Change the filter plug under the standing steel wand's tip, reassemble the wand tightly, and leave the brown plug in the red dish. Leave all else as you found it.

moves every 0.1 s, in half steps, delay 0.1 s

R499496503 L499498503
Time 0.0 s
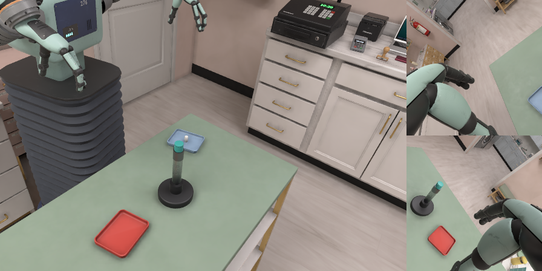C537 R435578389500600500592500461081t513490603i518589604m503590605e340534407 L493573479500600500408500539081t513510603i518411604m503410605e485541562

B502496497
B507487491
B514476482
B520465473
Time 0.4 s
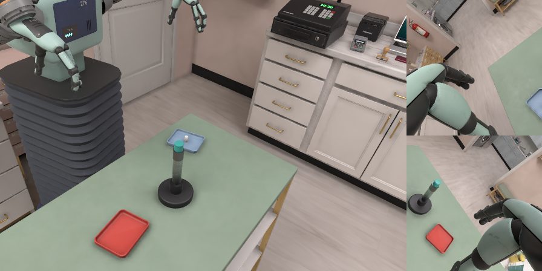C537 R432576384500600499591500458081t513490603i518589604m503590605e338534401 L493573472500600499409500541081t513510603i518411604m503410605e487541552

L499500481 B524456467
B526450463
B528447461
B527449462
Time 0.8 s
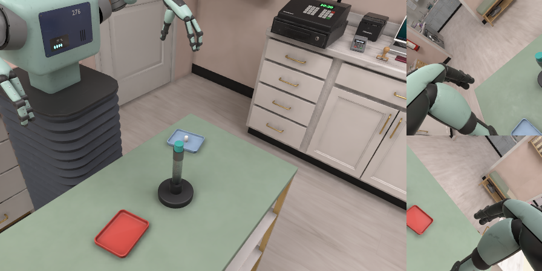C537 R419578352500600500586500449081t513490603i518589604m503590605e327534383 L489574433500600500414500551081t513510603i518411604m503410605e492541517

B525454466
B521461471
R500492515 B516471479
B509483487
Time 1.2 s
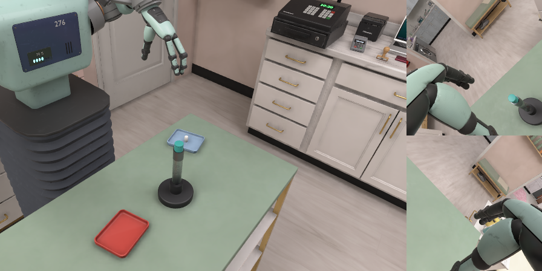C537 R405578330500600501581500441081t513490603i518589604m503590605e317534370 L482574404500600501419500559081t513510603i518411604m503410605e493540489

hold
hold
hold
hold
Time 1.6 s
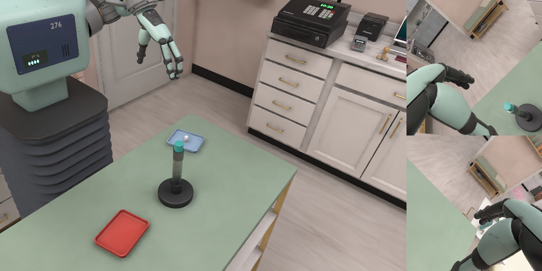C537 R404577331500600500580500440081t513490603i518589604m503590605e315534369 L481573404500600500420500559081t513510603i518411604m503410605e493540486

hold
hold
hold
hold
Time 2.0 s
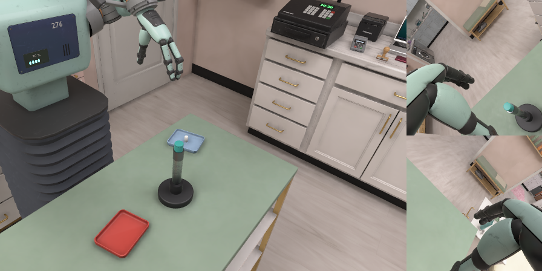C537 R404578328500600500580500440081t513490603i518589604m503590605e315534368 L481574402500600501420500559081t513510603i518411604m503410605e493541485

hold
hold
hold
hold
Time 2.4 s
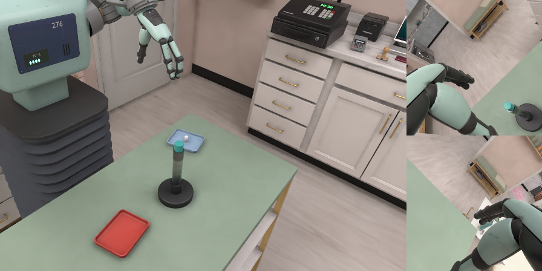C537 R404577330500600500580500440081t513490603i518589604m503590605e315534369 L481573404500600500419500559081t513510603i518411604m503410605e493541485

Li501500500m501500500
Li502500500
Lm502500500
hold
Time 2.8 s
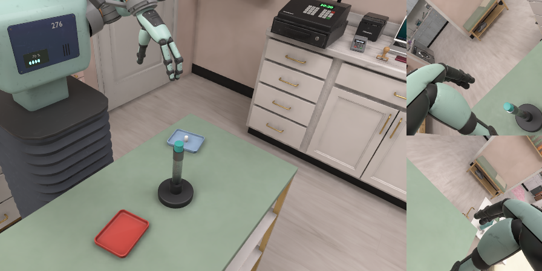C537 R404578329500600500580500440081t513490603i518589604m503590605e315534369 L481574403500600500420500559081t513510603i519411604m505411605e493541485

hold
hold
hold
R507504508505502496500t500504501i500496501m500496500 L501502502500506500500t500496501i500507501m500504500
R518514519509502490500m500495500 L503508501500514500500t500491501i500513501m500510500
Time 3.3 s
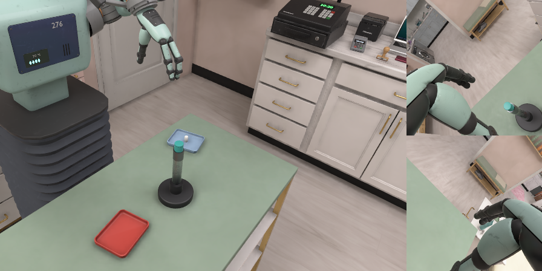C537 R404578329501600501580500440081t513490603i518589604m503589605e316534368 L481574403500600500420500560081t513510603i520411604m506411605e493541485

R533526530517504483500t500504501i500494501m500495500 L506514500500524500500t500488501i500514501m500512500
R543532537521506477500t500505500i500495500m500495500 L511520500500532500500t500487500i500511500m500512500
R549538541524506475500t500505501i500498500m500499500 L513522499500536500500t500489500i500504500m500512500
R551540542526506472500t500519501i500490501m500494500 L510522498498538501500t500496500i500504500m500505500
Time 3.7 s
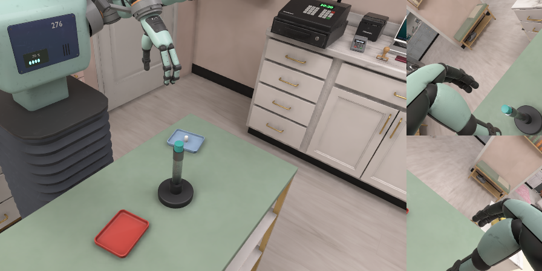C537 R412584336515598513578497437073t513496605i518581606m503583605e316540363 L483578402500600501433500575057t513496605i520428606m506425605e497550488

R549540543526506472500t500503500i500498500m500498500 L510524498498538501500t500496500i500503500m500505500
R549540543526506472500t500513500i500491500m500494500 L510524498500538500500t500490500i500505500
R549542543526506472500t500492499i500504499m500501500 L508522499500538500500t500499500i500501500m500502500
R549542541526506472500m500501500 L508522499500536500500t500494499i500504499m500504499
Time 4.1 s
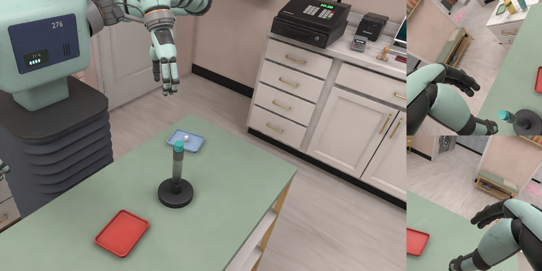C537 R425594345535588531574494433056t513508605i518574606m503578605e319551355 L485583401500600501458499591044t513488605i520432606m505431605e501561490

R549542543524506473500 L510524498500536500500t500502500i500499500m500501500
R550542544524506473500 L510524498498538501500m500499500
R551540542526508472500i500501500 L510524498498538501500
R551542542526508472500 L513524499500536500500m500499500
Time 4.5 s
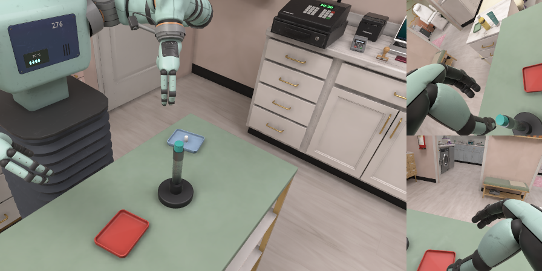C537 R437603354553572544569493428069t513499605i518580605m503580605e324571346 L487589400500600500485500599045t513489605i520431606m505432605e502571491

R550542544526506472500 L510522498500536500500e499544492
R549542543526508472500 L508522499500538500500
R549542543526508472500 L510524498500538500500
R550544544524506473500e545660547 L510524498500538500500
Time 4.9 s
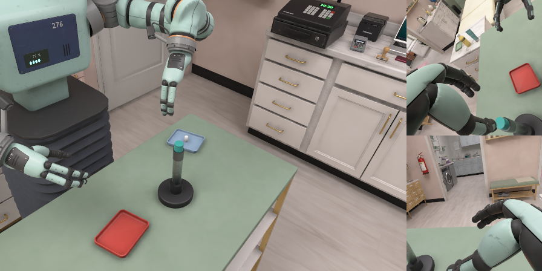C537 R449613363568550553564494424070t513498605i518580605m503580605e332602347 L490595399500600500514500599046t513489605i520431606m506431605e502579489

R552544544524506473500e549664573 L511522500500536500500
R551544542526508472500e550656596 L511524500500536500500
R552546544526508474500e552638613 L510522498497538499500
R555546545524508475500e556614622 L510522498497538499500
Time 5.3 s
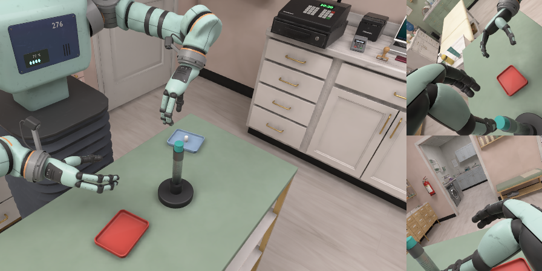C537 R461622372578524557560497420070t513498605i518580605m503580605e343635366 L492601398500600500542500591046t513489605i520431606m506431605e500584485

R561546551521506477500e564592627 L510522498500536500500
R569546554518506480500e573568622 L507522497500536500500
R566538551512504487500e570542599 L507520497500532500500
R559526545e561522572 L506516500499526498500
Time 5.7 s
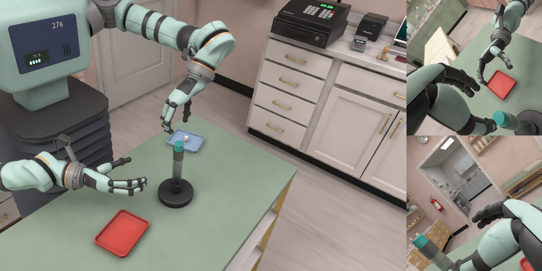C537 R475632383583502556556500417070t513498605i518580605m503580605e357651391 L495606397499600500566501576046t513489605i520431606m506431605e497586479

R543516532502502499500 L502510499501518497500
R525508520 L500506500502512499500
R510502509 L498500501500506500500
hold
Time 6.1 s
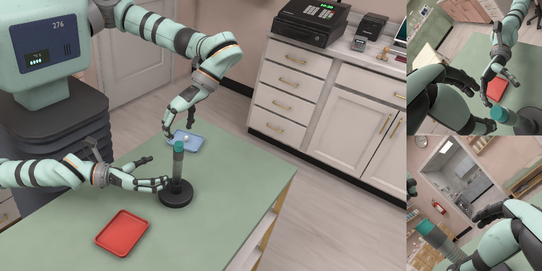C537 R484636389583500555555500417070t513498605i518580605m503580605e364652398 L496609396500600500575500566046t513489605i520431606m506431605e496586476

hold
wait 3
R496496501
R496494501 L496494501
hold
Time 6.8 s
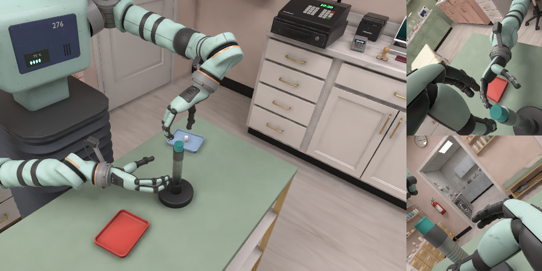C537 R484636389583500555555500417070t513498605i518580605m503580605e364652398 L496609396500600500575500567046t513489605i520431606m506431605e496586476

hold
hold
R510504509t500505500i500494500m500494500 L499506503500506500500
R525512520t500510500i500489500m500489500 L499516503500512500500
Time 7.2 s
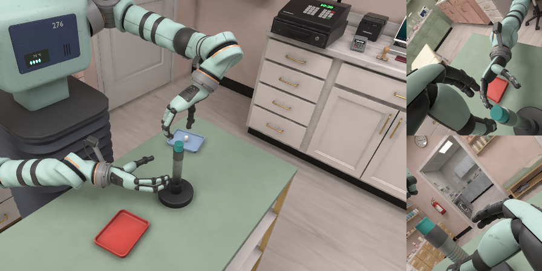C537 R485636390583500555555500417067t513499605i518579605m503579605e365652398 L496609396500600500576500565046t513489605i520431606m506431605e496586476

R546520533t500505500i500496500m500498500 L499528503500520500500
R560522543t501520499i500488500m500494500e560494536 L499540503500526500500
R564514546t500502500i500497500m500497500e563490539 L499546503500530500500
R558506543t500504500i500496500e559488528 L499546503499530498500
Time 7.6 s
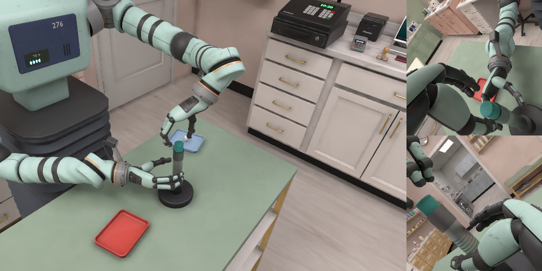C537 R497640398583499555555500417043t513514605i518567606m504571605e376651405 L496618397499600500587501550046t513489605i520431606m506431605e493589472

R546500533t499495500i500502500 L496540501499526498500
R530496522 L496530501499522498500
R519496516 L496520501501516497500
R513498512i500501500 L496512501502510499500
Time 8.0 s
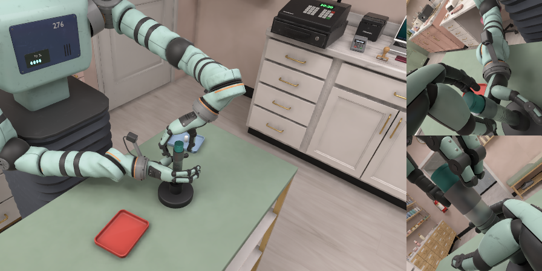C537 R506641403583500555555500417048t512509605i518569605m504570605e384649409 L496626397500600500594500534046t513489605i520431606m506431605e490591468

R507496508
L498498501
hold
hold
Ri500494500m500494500
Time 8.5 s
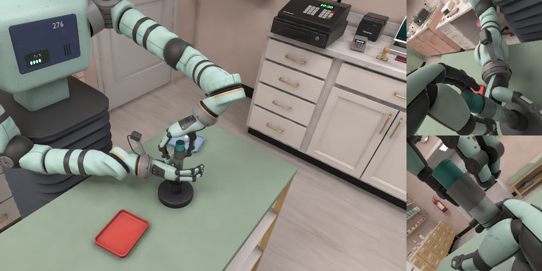C537 R507641404583500555555500417048t512509605i518569605m504570605e385648410 L496627397500600500595500533046t513489605i520431606m506431605e490591467

Ri500487501m500486501
Ri500478495m500480494
Ri500478494m500479492
Ri499479492m501481490
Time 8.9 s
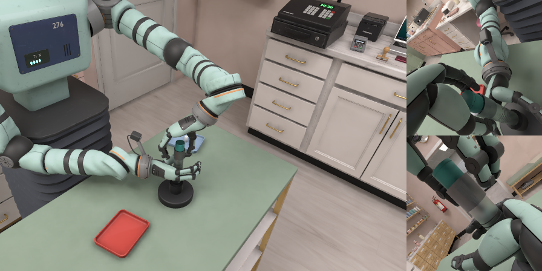C537 R507641404583500555555500417027t512509605i518548602m503550601e385648410 L496627397500600500594500533046t513489605i520431606m506431605e490591467

Ri498481489m501483488
Ri499485489m500485486
Ri499491491m500486485
Ri499495493m500489484
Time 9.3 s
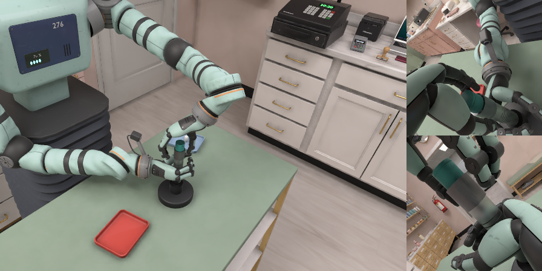C537 R507641404583500555555500417007t512509605i516528590m504529585e385648410 L496627397500600500594500533046t513489605i520431606m506431605e490591467

Ri499497494m500493487
Ri500498494m500498490
Ri500499494m500501492
Rt501503500i500499494m500502493
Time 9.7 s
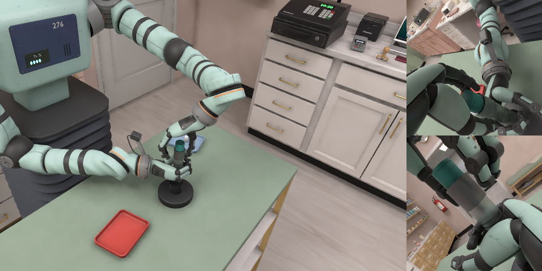C537 R507641404583500555555500417003t512509605i516525582m504523570e385648410 L496627397500600500594500533046t513489605i520431606m506431605e490591467

Rt502516500i500500494m500502494
Rt504532497i500500494m500503494
Rt505538490i500501494m500503494
Rt506537485i500500494m500504495
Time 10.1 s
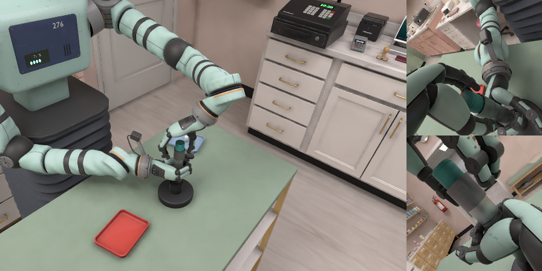C537 R507641404583500555555500417000t514528604i516528576m504527562e385648410 L496627397500600500594500533046t513489605i520431606m506431605e490591467

Rt506531485i500498491m500504495
Rt505527484i500496489m500504494
Rt505523486i500496488m501504494
Ri499496488m501503494
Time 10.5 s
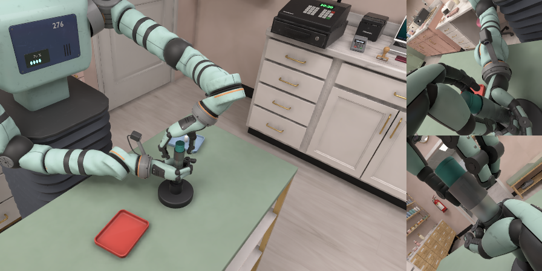C537 R507641404583500555555500417000t516544597i517534571m504531558e385648410 L496627397500600500594500533046t513489605i520431606m506431605e490591467

Ri500496488m501503493
Ri500497488
Ri500499489m500503492
Ri500500491
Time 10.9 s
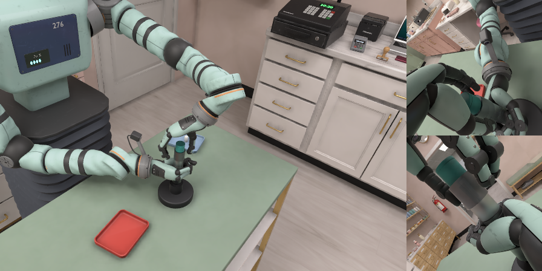C537 R507641404583500555555500417000t518552593i517535562m505531556e385648410 L496627397500600500594500533046t513489605i520431606m506431605e490591467

Ri500500492 Lt500497500i500503500m500503500
Ri499500489m499504495 L499496503500498500500t500495500i500505500m500505500
Rm499505496 L501496502m500505500
Rm499506498 L501498502500498500500t500495500i500505500m500505500
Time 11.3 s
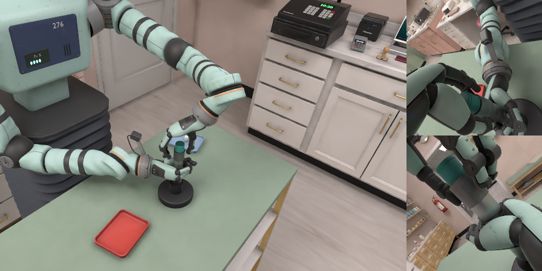C537 R507641404583500555555500417000t519552593i517535560m504531555e385648410 L496627397500600500594500534038t513486605i520435606m505436605e490591467

Rm500506499 Lt500496500i500506500m500505500
Rm500506499 L498498501499498498500t500496500i500506500m500505500
Lt500495500i500506500m500505500
Lt500495500i500506500m500505500
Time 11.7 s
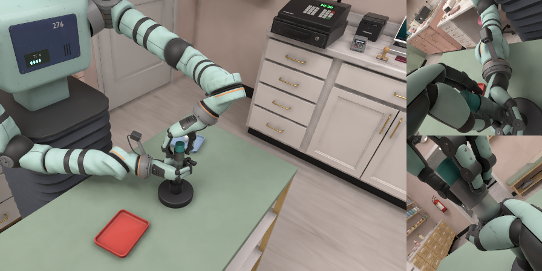C537 R507641404584500555555501416000t519552593i517536560m504532557e385648410 L497627397500600500594500535027t513481605i520442606m505442605e490591467

Lt500495500i500506500m500505500
Lt500498500i500502500m500501500
L498496501500496500500t500490497i500505498m500503498
L498496501500486500500t501482494i499508497m500507497
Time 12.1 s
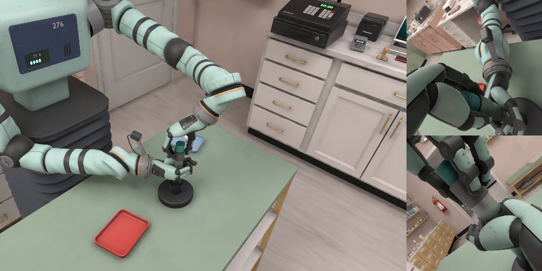C537 R507641404584500555555501416000t519552593i517536560m504532557e385648410 L497627397500600500593500536023t513479605i520444606m506443605e490592467

L496496501500478500500t502478492i498511496m499510496
L496496501500474500500t502480493
L498496501500474500500t502480493i498512496m499512495
L497496499498474501500m500512496
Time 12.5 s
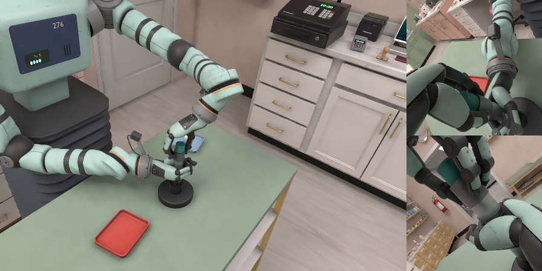C537 R507641404583500555555501417000t519552593i517535560m504533558e385648409 L497627397500600500585500552020t511477604i520446605m505443605e493594473

L497496499498472501500t504479493
L496496501500472500500
L496496501500474500500t507479493i498510497
L498496501500474500500
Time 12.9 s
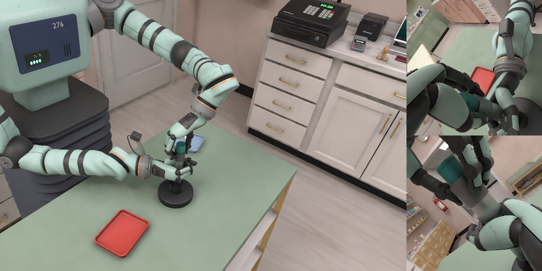C537 R507641404583500556556501417000t519552593i517535560m504533558e385648409 L496627397500600500573500568020t509477604i520447605m506443605e495597478

L498496501500472500500
L498496501500472500500t509478493i498509497
L498496501500472500500
L500496500500472500500
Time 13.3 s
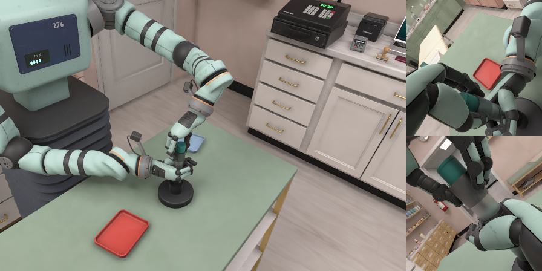C537 R507641404583500556556501417000t519552593i517535560m504533558e385648408 L496627397500600500557500582020t509477604i520447605m506443605e496599483

L499496498500472500500t510478493m498513495
L497496499500472500500
L498496501500474500500
L498496501500484500500t501479493i499511497m500509496
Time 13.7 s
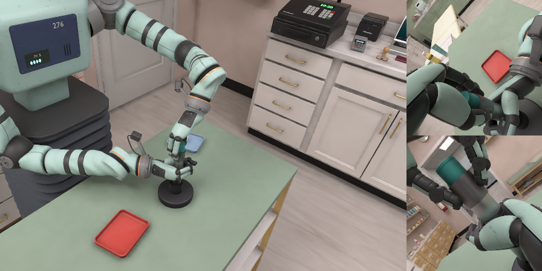C537 R507641404583500555555500417000t519552593i517535560m504533558e385648409 L497627396500600500539500592019t518477605i520446605m504445605e497599486

Lt499482494i499510497m501507497
Lt498486495i499509497m501506497
Lt497486495
hold
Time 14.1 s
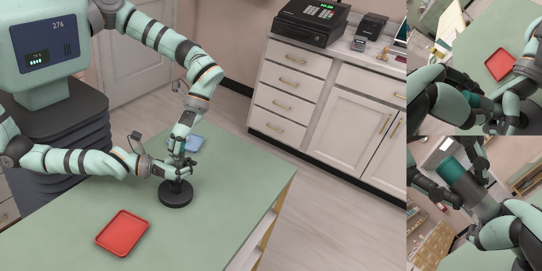C537 R507641404583500555555500417000t519552593i517535560m504533558e385648410 L497627396500600500537500593020t517477604i520445605m505445605e497599487

Lt497485496i498508498
hold
L496496500
hold
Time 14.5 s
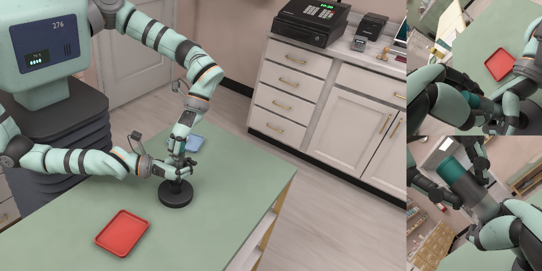C537 R507641404583500555555500417000t519552593i517535560m504533558e385648410 L497627396500600500537500593020t516477604i520445605m505444605e497599487

hold
hold
L498496501500468500500t498486496
L498496501500434500500
L496496501499414498500
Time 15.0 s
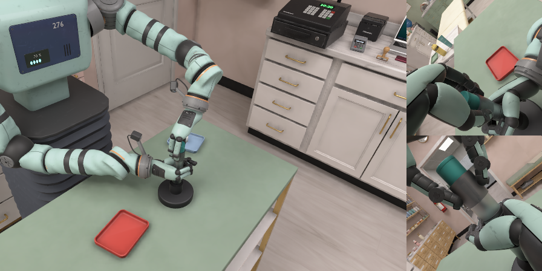C537 R507641404583500555555500417000t519552593i517535560m504533558e385648410 L497627396500600501521499598020t514477604i520445605m505444605e498599490

L496496501499400498500t499484495i499509497m500508497e503490503
L497496499500394500500t500482494m500510496
L497496499500394500500t501481494i499510497
L497496499500392500500
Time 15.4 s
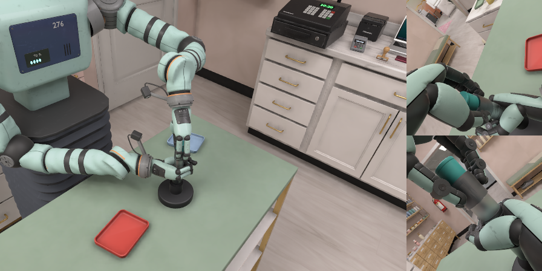C537 R507641405583500555555500417000t519552593i517535560m504533558e385648410 L496627397500600501448499586020t512477604i520446605m506443605e498596487

L497496499500392500500t502482494
L497496499500392500500
L496496500499394498500
L496496500501412497500e472444431
